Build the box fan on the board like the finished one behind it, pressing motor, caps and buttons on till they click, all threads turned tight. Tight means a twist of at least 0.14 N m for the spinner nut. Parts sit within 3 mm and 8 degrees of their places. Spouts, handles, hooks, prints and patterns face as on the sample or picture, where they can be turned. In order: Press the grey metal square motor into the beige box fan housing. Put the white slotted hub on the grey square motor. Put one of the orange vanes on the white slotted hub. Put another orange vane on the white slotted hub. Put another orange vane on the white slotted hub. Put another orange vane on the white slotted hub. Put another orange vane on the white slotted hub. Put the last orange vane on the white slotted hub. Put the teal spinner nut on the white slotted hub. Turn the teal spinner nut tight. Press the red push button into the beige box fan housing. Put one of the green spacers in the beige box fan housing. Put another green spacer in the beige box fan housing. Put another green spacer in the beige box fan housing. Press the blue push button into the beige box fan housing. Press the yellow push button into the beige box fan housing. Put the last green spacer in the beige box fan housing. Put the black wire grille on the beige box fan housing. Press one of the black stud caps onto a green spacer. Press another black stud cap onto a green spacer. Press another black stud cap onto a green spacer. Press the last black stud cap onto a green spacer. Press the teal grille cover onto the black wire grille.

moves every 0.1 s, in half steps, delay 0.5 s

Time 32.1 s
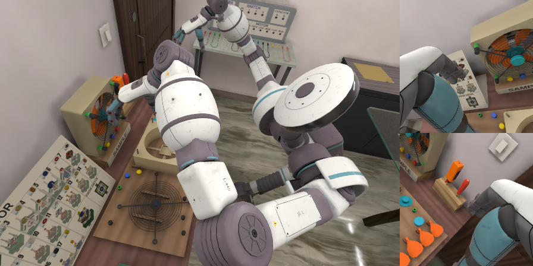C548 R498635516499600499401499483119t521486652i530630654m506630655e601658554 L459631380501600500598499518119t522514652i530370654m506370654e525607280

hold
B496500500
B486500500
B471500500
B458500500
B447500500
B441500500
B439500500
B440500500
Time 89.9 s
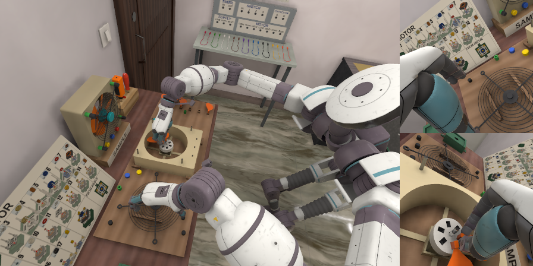C548 R473696410492600496464493407000t521547653i524570654m509555579e562665516 L484669317500600500599500483119t522514652i530370654m506370654e600643246

R499500493500466500500
R501500494500466500500e480496468
R501500494500468500500
R500500496503480499500
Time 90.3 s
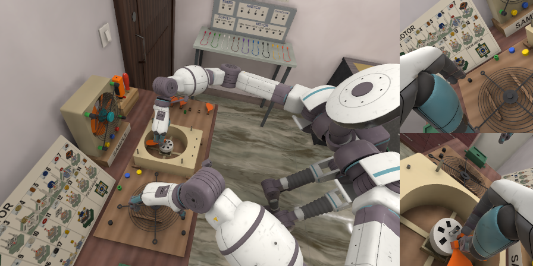C548 R473696408493600494489493401000t521547653i524570654m509555579e558666511 L484669318500600500599500483119t522514652i530370654m506370654e600643246

R501502498503492499500
R500500500
hold
hold
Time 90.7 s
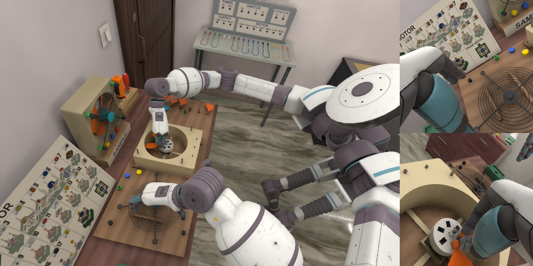C548 R473696407495600492515493401000t522547653i524570654m509556579e553667503 L484669318500600500599500483119t522514652i530370654m506370654e600643246

Rt502506498i501494498
Rt500502500i500498500
Rt500499500i500501500
hold
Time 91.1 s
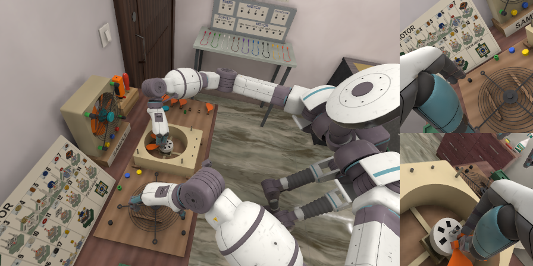C548 R473696406495600493522494403000t522547653i524571654m509556579e551667500 L484670318500600500599500483119t522514652i530370654m506370654e600643246

Rt500499500i500501500
Ri500501500
Rt501498500i500502500
Rt501498500i500502500
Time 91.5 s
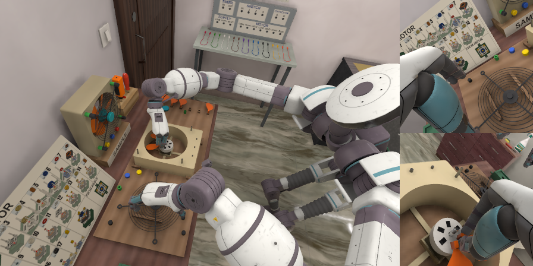C548 R473696406495600493522494403000t521546653i524571655m509556579e551667500 L484670317500600500599500483119t522514652i530370654m506370654e600643246

Rt501497500
hold
hold
hold
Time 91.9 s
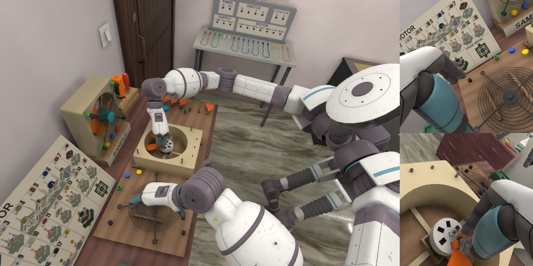C548 R473696406495600493522494403000t521545653i524573655m509556579e551667500 L484669317500600500599500483119t522514652i530370654m506370654e600643246

hold
R495500497
R489498495t500500499
R490492493m500500502
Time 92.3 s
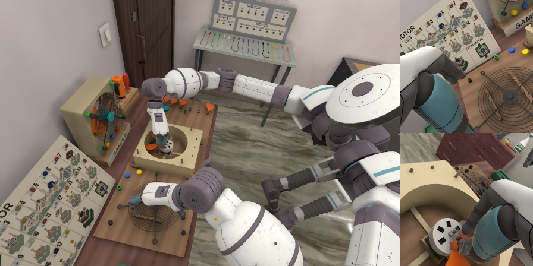C548 R473696406495600493522494403002t522543653i524574655m509556579e551667500 L484669317500600500599500483119t522514652i530370654m506370654e600643246

R494484495t500499500m500498505
R498468499500502500500m500498509
R503456508500506500500t499496501i499503500m500499505
R507458530500520500500i499504500m500500503
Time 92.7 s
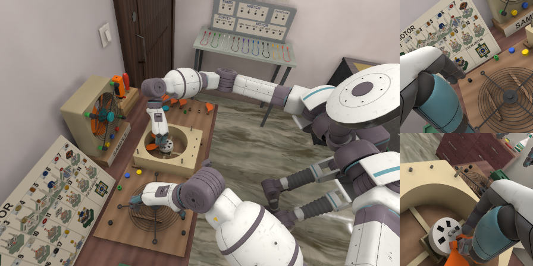C548 R473696406495600493521494403002t522542653i524574655m509556579e551667500 L484669318500600500599500483119t522514652i530370654m506370654e600643246

R513468554500532500500m500500503e538482568
R517480564500538500500t500498500
R517488564499538497500m500500503
R517498560499538497500m500500503
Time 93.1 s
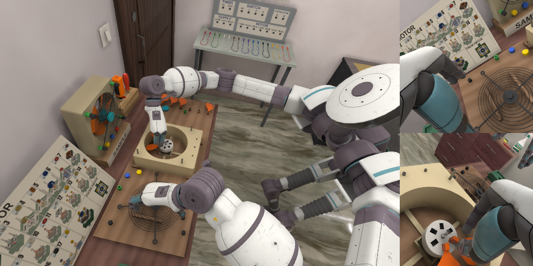C548 R472691405496600493520494402002t522541653i524574655m509554586e550665498 L484670317500600500599500483119t522514652i530370654m506370654e600643246

R515500559498538499500
R516500557498538499500m500500503
R514500556501538498500e554488558
R515502555501536498500e550486552
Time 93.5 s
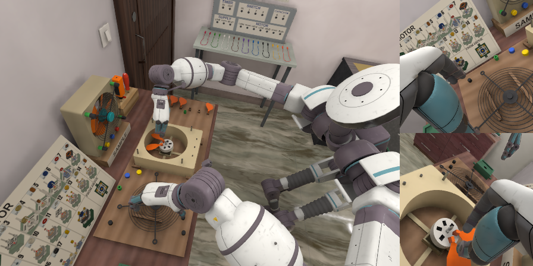C548 R474685417494600494497494400007t521538653i523578655m509554589e557662510 L484669318500600500599500483119t522514652i530370654m506370654e600643246

R513504554500536500500e553488551
R513506554498538499500
R512504553498538499500
R513504551500538500500
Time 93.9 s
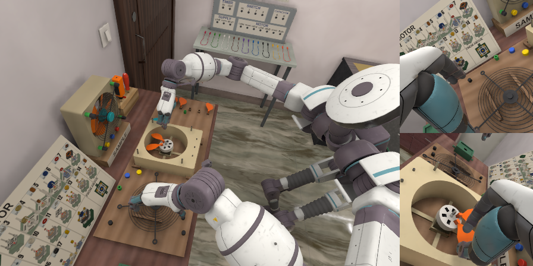C548 R478684429494600495469494405008t521538653i523578655m509554592e568662524 L484670317500600500599500483119t522514652i530370654m506370654e600643246

R514506552501538498500
R514506552500538500500
R513508551500538500500
R513508551498538499500
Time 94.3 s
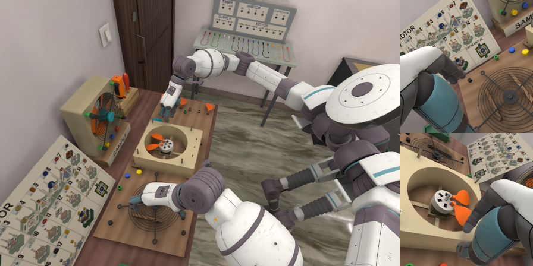C548 R481685441494600496444494418008t521538653i523578655m509554593e578659534 L484670317500600500599500483119t522514652i530370654m506370654e600643246

R513508551498538499500
R514508552500538500500
R514510552500538500500
R513510554500536500500
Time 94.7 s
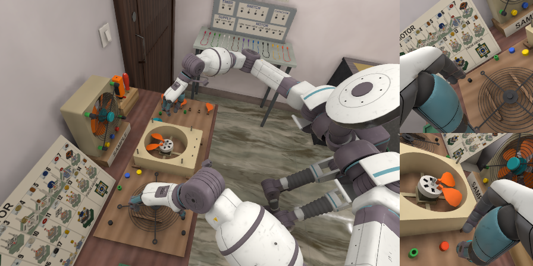C548 R483686452493600498423494437008t521538653i523578655m509554593e588658542 L484670317500600500599500483119t522514652i530370654m506370654e600643246

R513512554501536498500
R513514555501538498500
R514516556500538500500e534488517
R516516557500538500500e531490513
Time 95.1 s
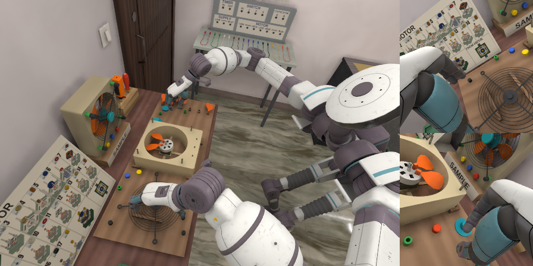C548 R486688463493600498408493461008t521538653i523578655m509554593e597657548 L484669318500600500599500483119t522514652i530370654m506370654e600643246

R516518557500538500500
R514530556500538500500
R513538554500534500500
R509538536500524500500
